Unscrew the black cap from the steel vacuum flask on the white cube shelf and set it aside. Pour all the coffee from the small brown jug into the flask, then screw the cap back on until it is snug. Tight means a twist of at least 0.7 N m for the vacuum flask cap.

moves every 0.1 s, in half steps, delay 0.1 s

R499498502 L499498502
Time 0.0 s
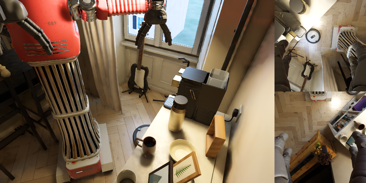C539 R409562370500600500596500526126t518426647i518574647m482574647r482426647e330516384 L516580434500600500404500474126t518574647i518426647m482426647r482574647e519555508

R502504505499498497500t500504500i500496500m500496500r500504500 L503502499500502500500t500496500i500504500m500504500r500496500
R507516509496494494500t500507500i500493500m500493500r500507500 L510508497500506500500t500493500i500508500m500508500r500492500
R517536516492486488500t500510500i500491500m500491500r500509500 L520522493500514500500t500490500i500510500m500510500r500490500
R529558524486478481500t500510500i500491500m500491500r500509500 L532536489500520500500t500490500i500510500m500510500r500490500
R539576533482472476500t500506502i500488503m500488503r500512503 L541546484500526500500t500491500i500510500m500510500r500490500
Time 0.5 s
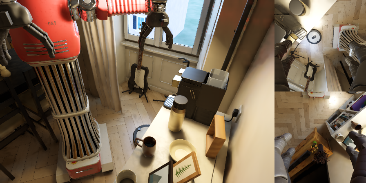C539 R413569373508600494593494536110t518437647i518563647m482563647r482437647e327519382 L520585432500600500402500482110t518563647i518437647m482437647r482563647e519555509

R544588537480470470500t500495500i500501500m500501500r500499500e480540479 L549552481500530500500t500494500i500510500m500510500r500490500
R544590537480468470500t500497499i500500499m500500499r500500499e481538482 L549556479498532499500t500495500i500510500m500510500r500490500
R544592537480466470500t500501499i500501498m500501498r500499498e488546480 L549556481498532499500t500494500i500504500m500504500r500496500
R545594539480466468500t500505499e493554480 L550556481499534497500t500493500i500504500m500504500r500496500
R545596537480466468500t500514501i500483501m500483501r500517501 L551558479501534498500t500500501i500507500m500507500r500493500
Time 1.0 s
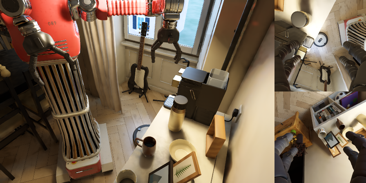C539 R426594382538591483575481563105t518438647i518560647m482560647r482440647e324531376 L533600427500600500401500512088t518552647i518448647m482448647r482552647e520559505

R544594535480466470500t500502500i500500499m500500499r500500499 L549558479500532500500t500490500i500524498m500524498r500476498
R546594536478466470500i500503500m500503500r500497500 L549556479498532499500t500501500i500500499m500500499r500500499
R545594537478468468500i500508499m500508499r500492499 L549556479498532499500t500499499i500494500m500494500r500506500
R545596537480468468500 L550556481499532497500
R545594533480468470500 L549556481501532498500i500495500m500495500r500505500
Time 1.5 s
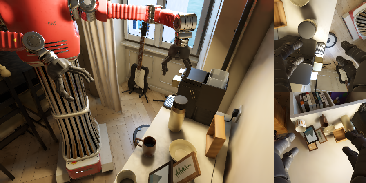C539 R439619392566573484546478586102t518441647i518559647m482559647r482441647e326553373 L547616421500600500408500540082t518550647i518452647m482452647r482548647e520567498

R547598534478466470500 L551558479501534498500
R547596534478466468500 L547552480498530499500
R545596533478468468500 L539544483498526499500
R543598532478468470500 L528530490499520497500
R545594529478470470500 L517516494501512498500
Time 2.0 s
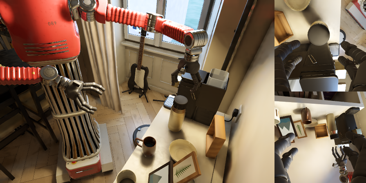C539 R452644401587550496512488599103t518441647i518560647m482560647r482440647e327589378 L558630416500600500421500562083t518550647i518451646m482451646r482549646e519575488

R540586524481472473500 L510506497500506500500
R532572521483478478500 L503502499
R521548513489486485500
R510524506494494493500
R504508501497498497500
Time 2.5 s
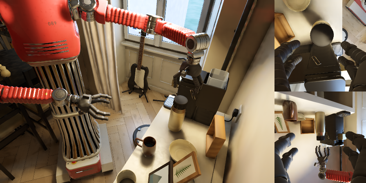C539 R460659407594535507493500600103t518441647i518560647m482560647r482440647e328611391 L559631415500600500423500564083t518550647i518451646m482451646r482549646e519575486

hold
hold
hold
hold
hold
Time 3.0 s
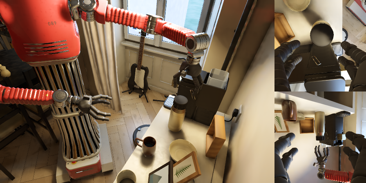C539 R460659407594534507493500600103t518441647i518560647m482560647r482440647e328612391 L559631415500600500423500564083t518550647i518451646m482451646r482549646e519575486

hold
R499496502 L499494502
R499494502
hold
L499498502
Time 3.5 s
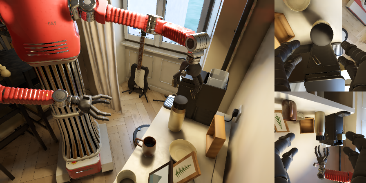C539 R460659407594534507493500600103t518441647i518560647m482560647r482440647e328611391 L559631415500600500423500564083t518550647i518451646m482451646r482549646e519575487

hold
L499500502
L496506500
L492518499
L487538495
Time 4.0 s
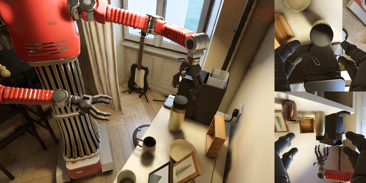C539 R460659407594534507493500600103t518441647i518560647m482560647r482440647e328611391 L559633415500600500423500564083t518550647i518451646m482451646r482549646e519576487

L484554491
L484562491
L487562495t500496500i500502500m500502500r500498500
L492554499t500493500i500505500m500505500r500495500
L497542501t500494500i500505500m500505500r500495500
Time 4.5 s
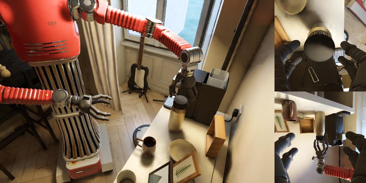C539 R460659407594534507493500600103t518441647i518560647m482560647r482440647e328611391 L555648413500600500423499564078t518546647i518452646m482452646r482548646e517581486

L499528502t500497500i500505500m500505500r500495500
L500514500i500505500m500505500r500495500
L500504500t500498500i500505500m500505500r500495500
L499500502t500496500i500505500m500505500r500495500
Lt500495500i500505500m500505500r500495500
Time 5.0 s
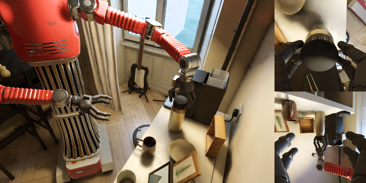C539 R460659407594534507493500600103t518441647i518560647m482560647r482440647e328611391 L555653413500600500423500564066t518542647i518459646m482460646r482540646e517583485

Lt500495500i500505500m500505500r500495500
Lt500495500i500505500m500505500r500495500
Lt500499500i500499500m500500501r500500501
R498498499 L499494502t500488498i500518497m500518497r500482497
R494500498 L499486502t500476493i500536489m500536489r500465489
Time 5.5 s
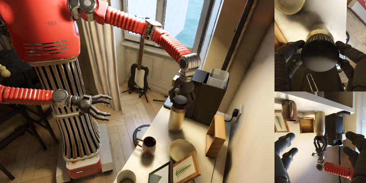C539 R460659407594534507493500600103t518441647i518560647m482560647r482440647e328611391 L555653413500600500423500564059t518537647i518462647m482463647r482536647e517583485

R489502496 L497474501t500468489i500546482m500546481r500455481
R483504493500502500500 L489454500498502499500m500544482r500456482
R484504491 L477444499498506499500
R489502496500502500500 L452450496500510500500
L428464493500516500500
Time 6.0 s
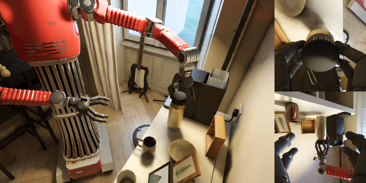C539 R457661405594534506494500600103t518441647i518560647m482560647r482440647e325612391 L550643413500600500426500567055t519535646i518464646m482464646r482535646e518579489

L405480490500520500500
L393490492500524500500
L387496492501524503500
L387496492501524503500
R502498501 L388496490499524502500
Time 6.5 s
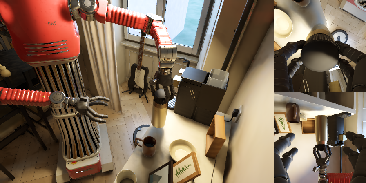C539 R457661405594534506494500600103t518441647i518560647m482560647r482440647e325613391 L523641410500600500441500581055t519535646i518464646m482464646r482535646e519578492

R508500501 L388496490500526500500
R522504504 L387496492500526500500
R537512504 L388496490499524502500
R552518504 L390496491499524502500
R561520505t500504500i500498500m500498500r500502500 L393498492499524502500
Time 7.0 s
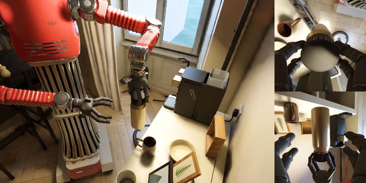C539 R464663405594534506494500600103t518441647i518560647m482560647r482440647e332614394 L494642407500600500461500592055t519535646i518464646m482464646r482535646e517584486

R560518507t500507500i500495500m500495500r500505500 L406504493500520500500
R550514505i500495500m500495500r500505500 L429510495502516501500
R535510503t500502500i500495500m500495500r500505500 L455512495
R523506503i500495500m500495500r500505500 L477512499499506502500
R512502503t500500499i500495500m500495500r500505500
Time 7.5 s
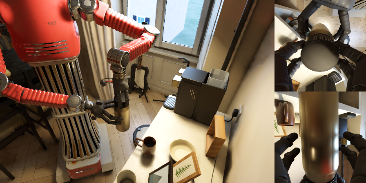C539 R476667406594534506494500600091t518446647i518553646m482553646r482447646e344616400 L477645406500600500472500596055t519535646i518464646m482464646r482535646e514590479

R506500502t500502500i500495500m500495500r500505500 L499498504500500500500
Rt500503500i500495500m500495500r500505500
Rt500504500i500495500m500495500r500505500
Rt500504500i500495500m500495500r500505500
Rt500504500i500495500m500495500r500505500
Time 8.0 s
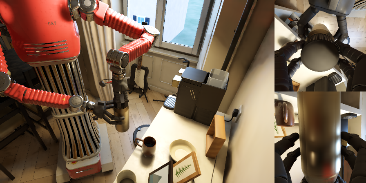C539 R477668406594534506494500600079t518451647i518546646m482547646r482454646e345616401 L477645406500600500472500596055t519535646i518464646m482464646r482535646e514590479

Rt500503500i500495500m500499500r500501500
Rt500504500i500500501
Rt500506500i500489500m500489500r500511500
Rt500518498i500470495m500470495r500530495
Rt500530495i500454487m500454488r500545488 L499496502500498500500
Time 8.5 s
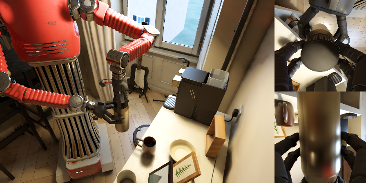C539 R477668406594534506494500600074t518454647i518544647m482544647r482455646e345616401 L477645406500600500472500596055t519535646i518464646m482464646r482535646e514590480

Rt500533493i500453484m500452485r500548485 L499496502500490500500
Ri500454485 L500494500500480500500
Rm500454486 L500494500500464500500
Ri500455486m500456486 L499496502500448500500
Ri500455487m500456487 L499496502501434498500
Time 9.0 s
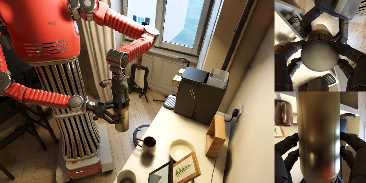C539 R477668406593534508491500600072t518454647i518542645m482542646r482456646e346615400 L477645406499600500452500588055t518535646i518464646m482464646r482535646e513591480

L502496501501422498500
L502496501500404500500
L501494503500392500500
L499494502500388500500
L499496502501388498500
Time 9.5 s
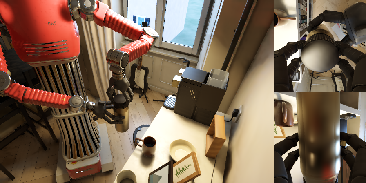C539 R477668406594535507493500600072t518455646i518543645m482542646r482456646e346615400 L477645406499600500403499524055t519535646i518464646m482464646r482535646e512594480

L499496502501390498500e489522500
L499494502500390500500
L499494502500390500500
L499494502501390498500t499471491i501544483m501544482r501457483
L500494500501390498500i501544483m501544482r501457483
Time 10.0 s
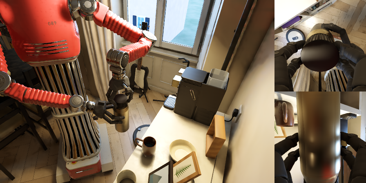C539 R477668406594535506494500600072t518455646i518543645m482542646r482456646e346616401 L477645406500600500427500432055t519535646i518464646m482465646r482535646e510599480

L500496500500392500500i501544483m501544482r501457483e485526500
L502496501500392500500i501544483m501544482r501457483
L501494503501392498500i501544483m501544482r501457483
L501494503503392499500i501544483m501544482r501457483
L500494500500392500500i501544483m501544482r501457483
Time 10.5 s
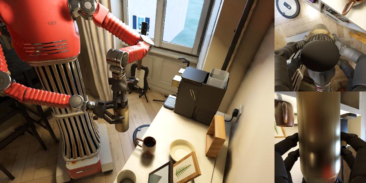C539 R477668406594535506494500600072t518455646i518543645m482542646r482456646e346616401 L477645406500600500516500401055t519535646i518464646m482464646r482535646e506605480

L499494502500392500500i501544483m501544482r501457483e477534497
L501494503500392500500i501544483m501544482r501457483
L501494503502392501500i501544483m501544482r501457483
L502494501500390500500i501544482m501544482r501457483
L501494503501390498500i501544482m501544482r501457483
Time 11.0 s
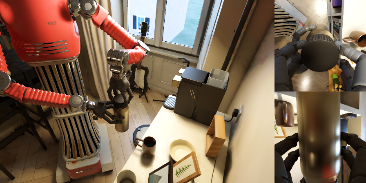C539 R477668406594535506494500600072t518455646i518543645m482542646r482456646e346616401 L477645405500600500591500458055t519535646i518464646m482464646r482535646e500614479

L499494502501392498500i501545482m501544482r501457483e486516497
L499494502500392500500i501545482m501544482r501457483e499502497
L501492503500400500500i501544482m501544482r501457483e504496500
L501490503500420500500i501544483m501544482r501457483e506494500
L501486503500444500500i501544483m501544482r501457483e509488499
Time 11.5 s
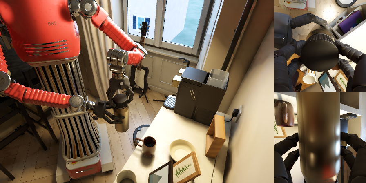C539 R477668406594535506494500600072t518455646i518543645m482542646r482456646e346616401 L477644406500600500589500545055t519535646i518464646m482464646r482535646e498615479

L499486502500472500500i501545482m501544482r502457483e512486498
L499488502i502545482m502544482r502457483e513484499
Li502544482m502544482r502457483
Li502544482m502544482r502457483
Li502544482m502544482r502457483
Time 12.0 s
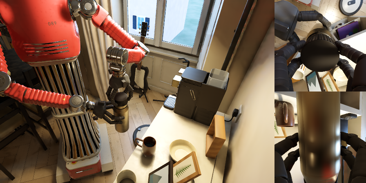C539 R477668406594535506494500600072t518455646i518543645m482542646r482456646e346616401 L477642406500600500583500556055t519535646i518464646m482464646r482535646e500613479

Li502544482m502544482r502457483
L499496502i502544482m502544482r502457483
L499486502i502544482m502544482r502457483
L502472501i502544482m502544482r502457483e511482494
L504452501500502500500i502544482m502544482r502457483e526462489
L509442499500508500500i502544482m502544482r502457483e535448488
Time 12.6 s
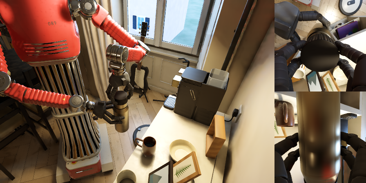C539 R477668406594535506494500600072t518455646i518543645m482542646r482456646e346616401 L478637406500600500583500555055t519535646i518464646m482464646r482535646e503609477

L522444498500522500500i502544482m502544482r502457483e539438494
L536456495500534500500i502544483m502544482r502457483e541434506
L552476495500548500500i502544483m502544482r502457483e543426517
L563490493502558501500i502544482m502544482r502457483e542420525
L569498493499562502500i502544482m502544482r502457483e533426526
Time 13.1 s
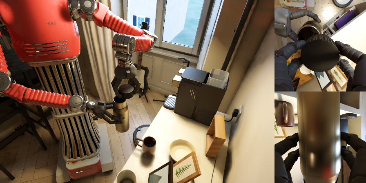C539 R477668406594534506494500600072t518455646i518543645m482542646r482456646e345616401 L489629404501600500597499523055t519535646i518464646m482464646r482535646e513591479

L566504492499560502500i502544482m502544482r502457483e520452521
L561520494500560500500i502544483m502544482r502457483
L554536494500564500500i502544483m502544482r502457483
L545558494498562499500i502544482m502544482r502457483
L543574495498564499500i502544482m502544482r502457483
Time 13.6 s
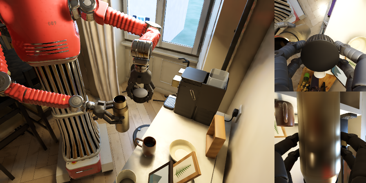C539 R477668406594534506494500600072t518455646i518543645m482542646r482456646e345616401 L504637402499600500595501468055t519535646i518464646m482464646r482535646e516585483

L538582498499562497500i502544483m502544482r502457483
L536586497500564500500i502544483m502544482r502457483
L536586497498564499500i502544483m502544482r502457483
L536584497498562499500i502544482m502544481r502457482
L538586498499562497500i502544482m502544481r502457482
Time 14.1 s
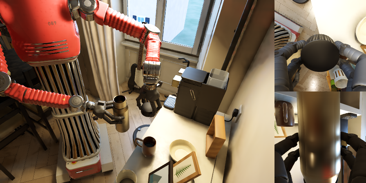C539 R477668406594534506494500600072t518455646i518543645m482542646r482456646e345616401 L514660401499600500563501422055t519535646i518464646m482465646r482535646e514590482

L536586495498562499500i502544482m502544482r502457483
L536586495498562499500i502544483m502544482r502457483
L534586496500558500500i502544483m502544482r502457483
L527586498499548497500i502544482m502544482r502457482
L520584499499536497500i502544482m502544482r502457482
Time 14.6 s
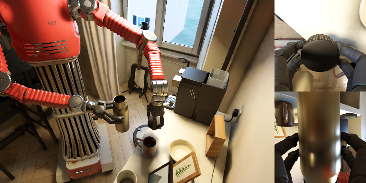C539 R477668406594534506494500600072t518455646i518543645m482542646r482456646e345616401 L523683399499600500516501401055t519535646i518464646m482465646r482535646e509598476

L511576500498520499500i502544482m502544482r502457482
L504564501i502544483m502544482r502457483
L501544503i502544482m502544482r502457483
L499528502t499479495i502533490m502532490r502468490
L499514502t500494499i500510499m500510499r500490499
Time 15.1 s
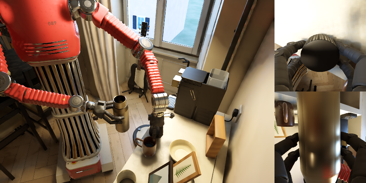C539 R477668406594534506494500600072t518455646i518543645m482542646r482456646e345616401 L525699399499600500507500400055t519535646i518464646m482464646r482535646e504605471

L499506502501502498500t500501500i500500501m500500501r500500501
Li500499500m500499500r500501500
L499498502500500500500
Lt500501500i500500499m500500499
Lt500503500i500498500m500498500r500502500
Lt500507500i500493500m500493500r500507500
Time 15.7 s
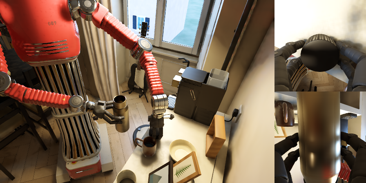C539 R477668406594534506494500600072t518455646i518543645m482542646r482456646e345616401 L525700399500600500507500400062t519539646i518461646m482461646r482538646e504605470

Lt500510500i500489500m500489500r500512500
L500496500t500511500i500489500m500489500r500512500
Lt500509500i500491500m500490500r500510500
Lm500494500
hold
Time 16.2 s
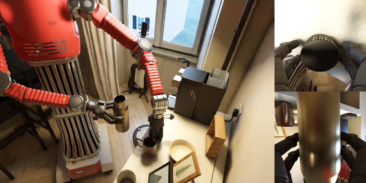C539 R477668406594534506494500600072t518455646i518543645m482542646r482456646e345616401 L525700399500600500507500400089t519553646i518447647m482447647r482553647e504605470

hold
L499486502
L499472502
L499448502
L497430501
L496414499501500498500
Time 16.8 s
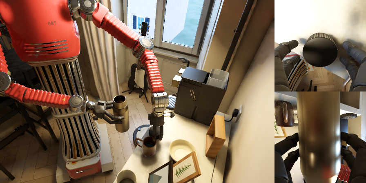C539 R477668406594534506494500600072t518455646i518543646m482542646r482456646e345616401 L525693399500600500507500400090t519553646i518447647m482447647r482553647e507601474

L492414493500502496500
L481426477498508488500
L464444460498516482500
L446462440498522471500
Ri500454488m500456486 L435478425498528462500
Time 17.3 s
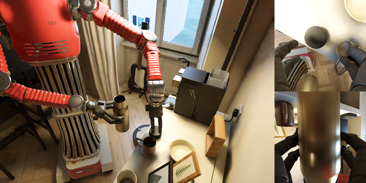C539 R477668406594534506494500600072t518455646i518543645m482542646r482456646e345616401 L520674393510599498499499400090t519553646i518447647m482447647r482553647e509596472

L430486421497528460500
L438488428497526464500
L452490447498520473500
L467492465499514480500
L484496485
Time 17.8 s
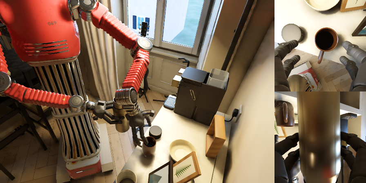C539 R477668406594534506494500600072t518455646i518543646m482542646r482456646e345616401 L506672375538592491477500403090t519553646i518447647m482447647r482553647e502601458

L493496495499502497500
hold
L501498503
hold
L504506501
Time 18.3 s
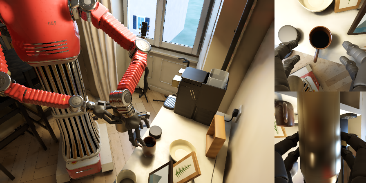C539 R477668406594534506494500600072t518455646i518543646m482542646r482456646e345616401 L505671373541591490475501403090t519553646i518447647m482447647r482553647e501601457

L506516500
L512532498
L519544497
L521554496
L523558496
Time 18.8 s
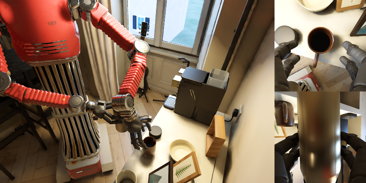C539 R477668406594534506494500600072t518455646i518543646m482542646r482456646e345616401 L508680373541591490475501403090t519553646i518447647m482447647r482553647e498604456

L520552497
L519542497t499494500i500502500m500502500r500498500
L514530497t499491500i500505500m500505500r500495500
L512522498t500493500i500505500
L506512500t500498500i500505500m500505500r500495500
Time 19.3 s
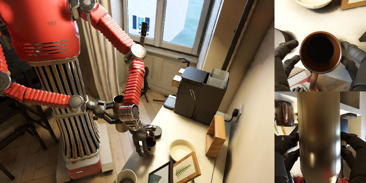C539 R477668406594534506494500600072t518455646i518543646m482542646r482456646e345616401 L513692371541591490475501403081t518546646i518450647m482449647r482550647e494607453

L502504501t500501500i500505500m500505500r500495500
Li500505500m500505500r500495500
Lt500499500i500505500m500505500r500495500
Lt500497500i500505500m500505500r500495500
Lt500496500i500505500m500505500r500495500
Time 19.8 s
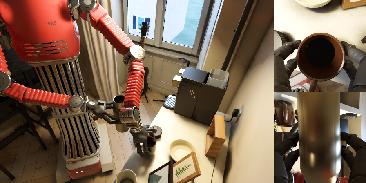C539 R477668406594534506494500600072t518455646i518543646m482542646r482456646e345616401 L514693371541591490475501403073t518546646i518457646m482456647r482543647e494608453

Lt500495500i500505500m500505500r500495500
Lt500495500i500505500m500505500r500495500
L499498502t500495500i500505500m500505500r500495500
Lt500495500i500505500m500501500r500499500
Lt500495500i500505500m500499500r500501500
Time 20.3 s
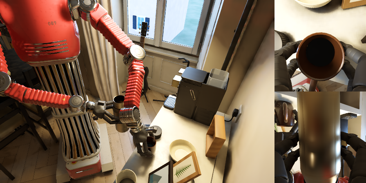C539 R477668406594534506494500600072t518455646i518543646m482542646r482456646e345616401 L514693371541591490475501403059t518538646i518464647m482462647r482538647e494608453

L499496502t500499500i500501500m500501500r500499500
L499492502t500489498i500518496m500519496r500481496
L499484502t500477494i500534489m500536490r500464490
L499472502t500468489i500545481m500545482r500454482
R499494502 L497458501499498502500t500469490i500543482m500543483
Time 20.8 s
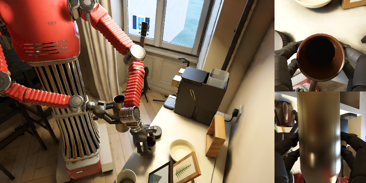C539 R477668406594534506494500600072t518455646i518543646m482542646r482456646e345616401 L513692371541591490475501403052t519535646i518467646m482465646r482536646e495607453

R497490501 L490442503498496506500
R499484504 L484430502498492510500
R499478504 L476422506499486514500
R499474504503500499500 L467418506497480518500
R497472503508500497500 L462418509497478523500
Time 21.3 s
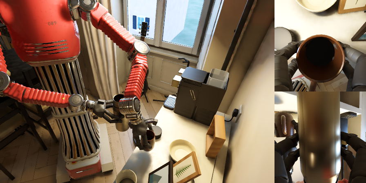C539 R477665406594534506494500600072t518455646i518543646m482542646r482456646e345614399 L509676372534594492483497402051t519534646i518467646m482465646r482536646e501601457

R498472506514500493500 L458418509496476526500
R497478507519500490500 L456420508493474527500
R497484512522500489500 L455426510491474527500
R497488512522500487500 L457430511491474527500
R497488512524500488500 L455434510491474527500
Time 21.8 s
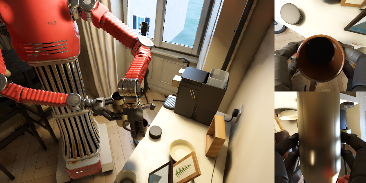C539 R476660408596526510493485599072t518455646i518543646m482542646r482456646e342619402 L498657374513599491506490401051t519534646i518467646m482465646r482536646e505596461

R497490512525500486500 L453436509490474524500
R500488511525500486500 L451440510489472522500
R499490513525500486500 L448442512491470516500
R499488513524500488500 L443444514493468512500
R497490514524500488500 L435448513495466507500
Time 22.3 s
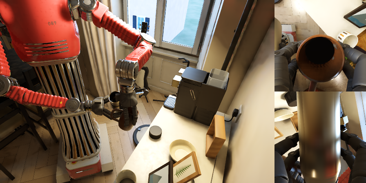C539 R476658410598511515490464593072t518455646i518543646m482542646r482456646e341625409 L485642376498599484534485407051t519534646i518467646m482465646r482536646e507595464

R497490512525500486500 L430452513499462504500
R497492512524500488500 L428462512499462502500e480520475
R498490510523500490500 L430472513499462502500
R499490508519500490500 L435484511499466502500
R499492508514500493500 L447490509500472500500e484504474
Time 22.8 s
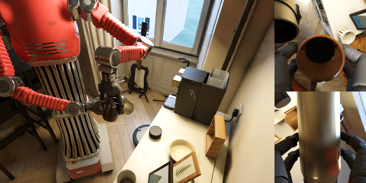C539 R476656413599498516486446583072t518455646i518543646m482542646r482456646e341629415 L467633379501598481563485424051t519534646i518467646m482465646r482536646e503600459

R500494506 L460494508500480500500e493496480
R500494504503500497500 L474496507502486501500e499492487
L486498503502492501500e499496493
hold
hold
